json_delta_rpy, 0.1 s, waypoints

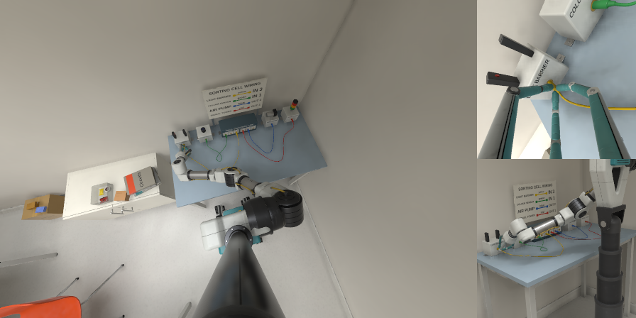R 656 251 44, 76 -2 -65, -65 1 -76, 7, tips 0 -14 200, 8 1 198, -7 1 198. Base. Camera 30 -16 1180, 35 -10 -93, -27 -96 0

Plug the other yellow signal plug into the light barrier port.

{"arm": {"position": {"x": -1.2, "y": -0.1, "z": -1.2}, "rotation": {"roll": 0.0, "pitch": -0.1, "yaw": 0.1}, "grip": 0.03, "thumb": {"thumb_x": 0.0, "thumb_y": 0.0, "thumb_z": 0.1}, "index": {"index_x": -14.2, "index_y": -0.9, "index_z": -4.8}, "middle": {"middle_x": 13.8, "middle_y": -0.8, "middle_z": -4.7}}, "base": {"forward": 0.3, "left": -0.8, "turn_left": 0.0}}
